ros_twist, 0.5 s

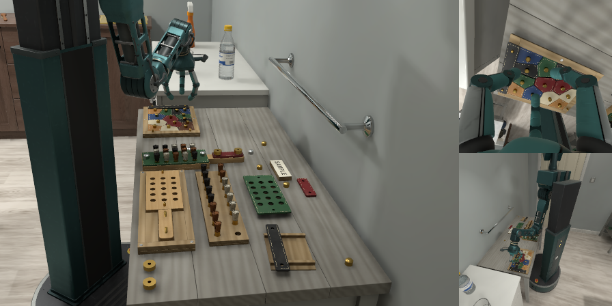R 2 395 87, -1 0 -100, 49 -87 -1, 58, tips 0 -37 152, 32 19 153, -32 18 153. Base. Camera 821 -853 576, -40 81 -43, 89 46 5

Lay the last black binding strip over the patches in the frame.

twist: {linear: {x: 0.260, y: -0.110, z: 0.000}, angular: {x: -0.01, y: -0.01, z: -0.53}}
gripper: {position: 0.058}
thumb: {thumb_x: 0.000, thumb_y: 0.000, thumb_z: 0.000}
index: {index_x: 0.000, index_y: 0.000, index_z: 0.000}
middle: {middle_x: 0.000, middle_y: 0.000, middle_z: 0.000}
cmd_vel: {linear: {x: 0.000, y: 0.000}, angular: {z: 0.000}}
